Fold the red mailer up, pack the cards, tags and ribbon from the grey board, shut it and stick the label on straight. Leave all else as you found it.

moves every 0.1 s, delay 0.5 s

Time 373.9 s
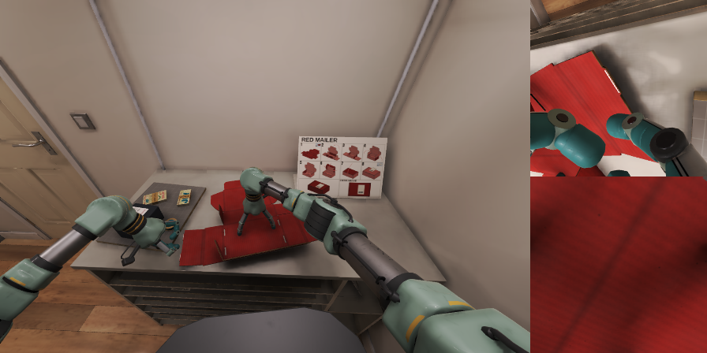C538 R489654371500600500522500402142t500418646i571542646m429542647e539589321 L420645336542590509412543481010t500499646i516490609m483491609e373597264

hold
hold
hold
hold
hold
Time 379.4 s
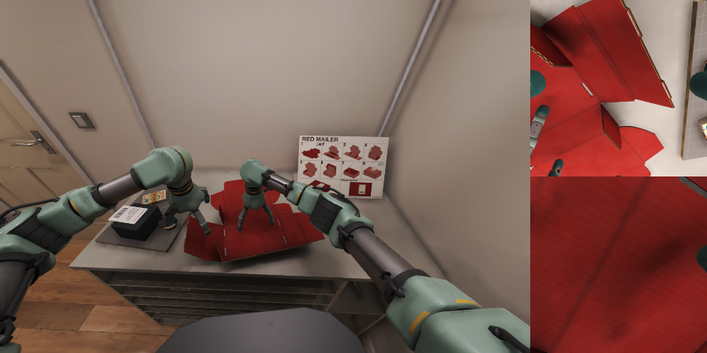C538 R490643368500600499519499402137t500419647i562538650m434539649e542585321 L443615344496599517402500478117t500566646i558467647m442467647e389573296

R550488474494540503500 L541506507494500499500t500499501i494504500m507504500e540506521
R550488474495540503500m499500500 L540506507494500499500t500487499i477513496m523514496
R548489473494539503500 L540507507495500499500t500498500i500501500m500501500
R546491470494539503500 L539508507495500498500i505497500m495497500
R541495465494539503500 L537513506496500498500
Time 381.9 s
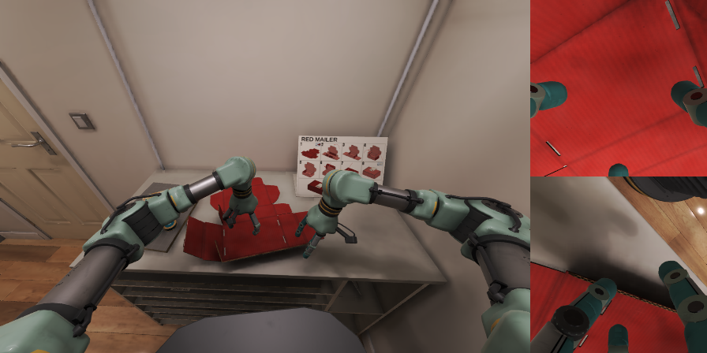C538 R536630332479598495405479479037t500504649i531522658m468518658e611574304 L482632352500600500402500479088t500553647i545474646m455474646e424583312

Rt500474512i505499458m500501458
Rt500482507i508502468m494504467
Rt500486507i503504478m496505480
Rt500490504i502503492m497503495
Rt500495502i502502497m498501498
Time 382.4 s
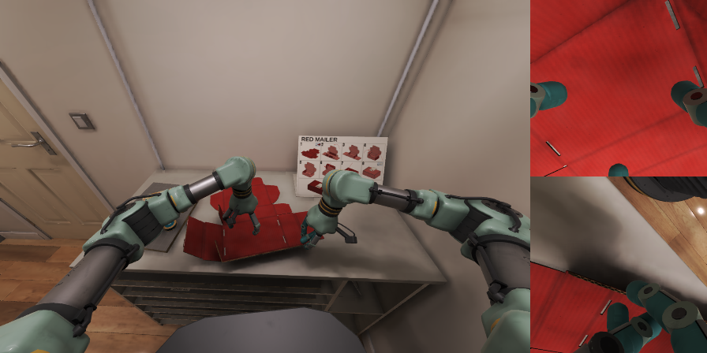C538 R536630332479598495405479479017t500525636i509508648m489506648e611574304 L482632352500600500402500479088t500553647i545474646m455474646e424583312

L499502498
L498516498
L497533497
L497546497
L497550497
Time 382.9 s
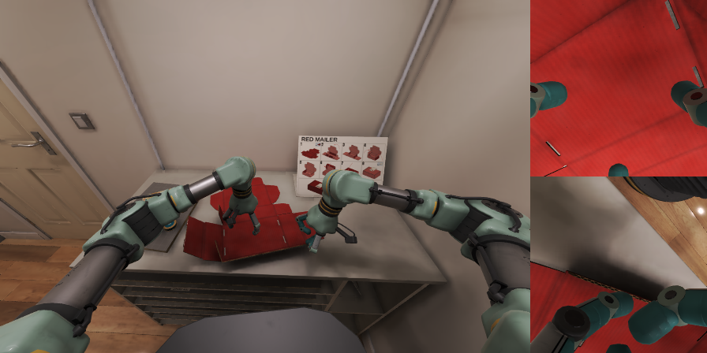C538 R536630332479598495405479479009t500503646i515509609m484509610e611574304 L482632352500600500402500479088t500553647i545474646m455474646e424583312

L498542497
R499502499 L498531497501500500500
R500521501 L498520498e506518492
R500541504 L499514498
R500544514 L499511499
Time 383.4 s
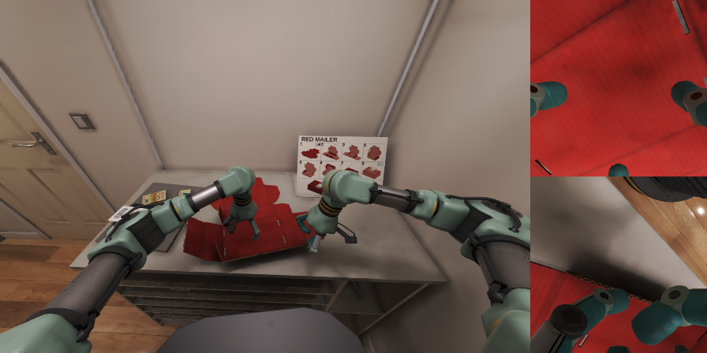C538 R536630332479598495405479479009t500500647i516510609m484509609e611574304 L481643352500600499402500479088t500553647i545474646m455474646e425589310

R500532524 L499511499
R495512534 Li500499501
R487498539 Lt500499500m499499501
R476493538 L498511498i500498501
R467494533 Lm499498501
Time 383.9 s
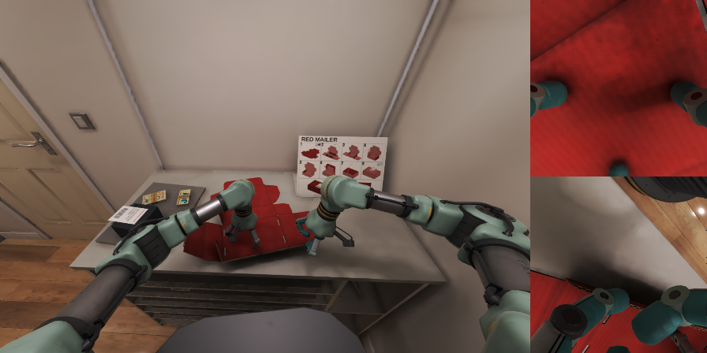C538 R536638333479598495405479479009t500500647i516510609m484509609e611577304 L481653352500600500402500479088t500553647i545475646m455474646e427598306

R459501523 L498511498
R455507512501500499500 Lt500498500i500497502
R455511499e463514514 Li500496502m498497501
R457513487t500500499
R464514475 Lm498497502
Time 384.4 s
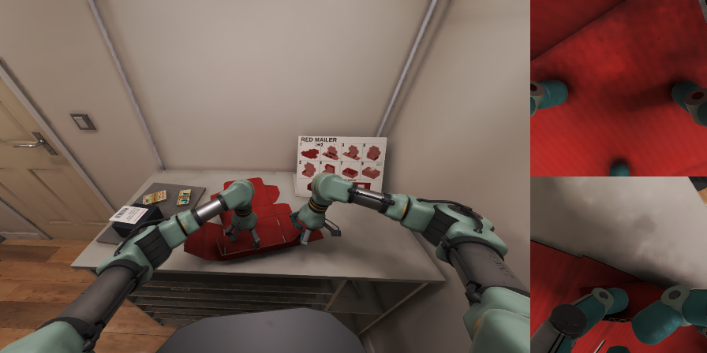C538 R532642347479598495405479479009t500500647i516510609m484509609e603582309 L481653353501600500402501479088t500553646i546475646m455475646e427599307

R474513471 Lt500498501i499496502m497497502
R494505490
R514498513t500502499 Li499496502
R535492525 Lm496496501
R551490527501500500500t500501500i501499503 Lt500499500i499496501
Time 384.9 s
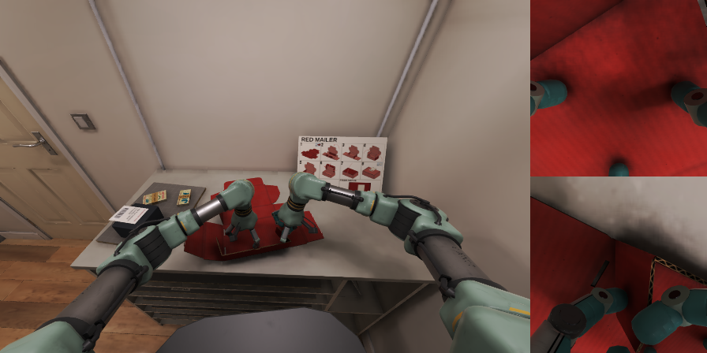C538 R515645349480598496404480479009t500499647i516510608m484509609e589585316 L481653353501600500402501479088t500553646i546475646m456475646e427599307

R554493528504500504500 Li499496501
R547497536509499508500i502499503
R536501549514499512500 Lt500500501m495497500
R526505559517499514500i500500501 Lt500501500
R517508566515499512500i499500499
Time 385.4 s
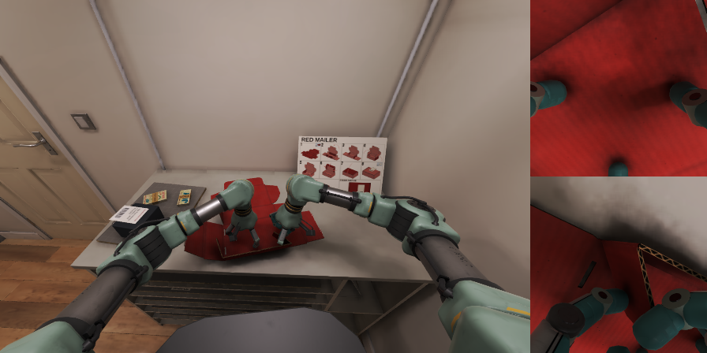C538 R517645349480598496404480479009t500500646i516511606m484509609e588585317 L481653353501600500402501479087t500552647i546474647m456474647e428599307

R512511569512500509500 Lm494496500
R506513568 Li499495501
R503515564
R501517550502500501500 Lm494495501
R499521532 Li498494501
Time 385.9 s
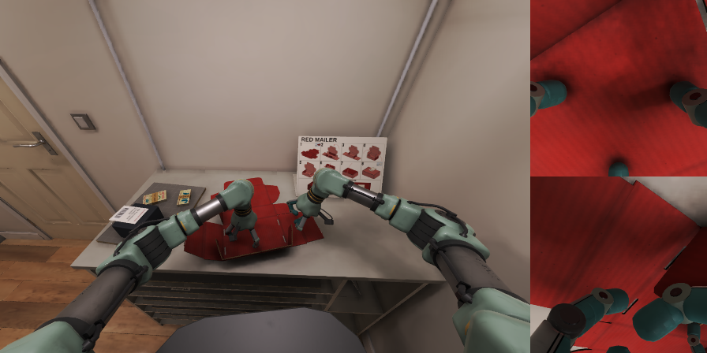C538 R532645366467594509408470474010t500500646i517510610m484509609e598587310 L481653353501600500402501479087t500552647i546474647m456475647e427599307

R496519514 Lm493495501
R492513504
R489506499
R487501497 Lm493495501
R488499496
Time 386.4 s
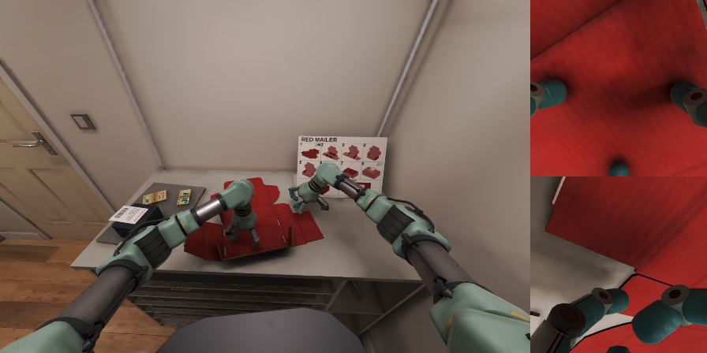C538 R534651391461591516410467472009t500500646i517509609m484509609e584590316 L481653353501600500402501479087t500552647i546474647m456475646e427599307

R492497497t500498502
R494497498
Li498494501
R496499499
Rt500502499 Lm496496500
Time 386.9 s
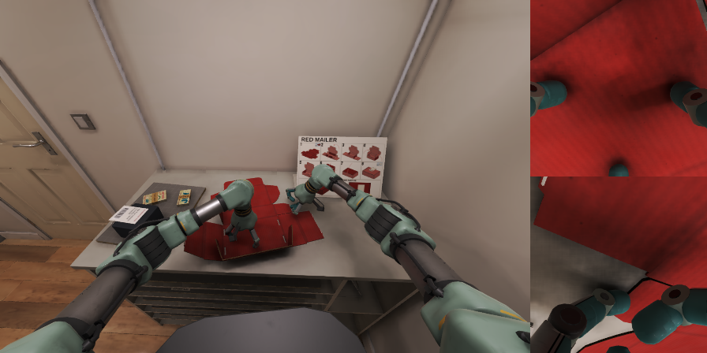C538 R531654393461591517410467471010t500501646i517509609m484509609e578592318 L481653353501600500402501479089t500552647i546474647m454473647e427599307

Li498493501
Rt500503498
Lm497497500
R495497498
R493494496499500501500t500504498
R494490497499500506500t500505497 Lt500501501
R494487497498500511500 Lm498498501
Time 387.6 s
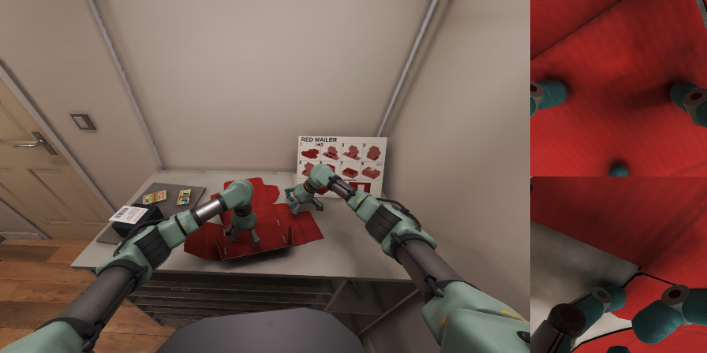C538 R530653393462591517410467472010t500498648i517509609m484509609e578591318 L481653353501600500402501479089t500552647i546474647m453473646e427599307

R494484498497499513500t500508496
R492483498497499511500t500509495
R489481498t500510495 Lt500501500i498492501m499498501
R485479497t500511494
R480479496t500511494
R475480495t500512493
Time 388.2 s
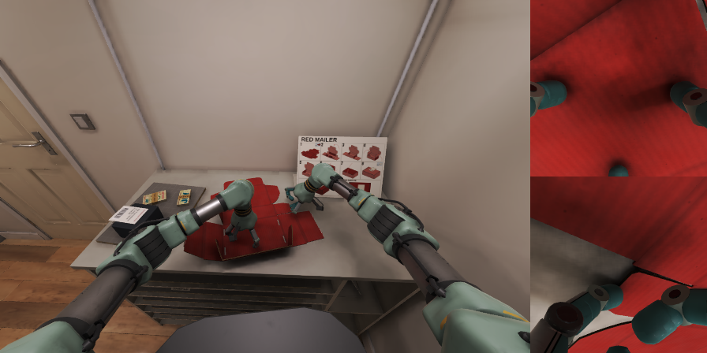C538 R530651392458589516411464472012t500495649i517509609m484509609e579591317 L481653352501600500402501479089t500552647i546474647m453473646e427599307

R469484494 Lt500501500m500498501
R465489493t500506497 Li498491501
R466491494t500497503
R468495494t500493505 Lm500499501
R467500493 Lt500502500
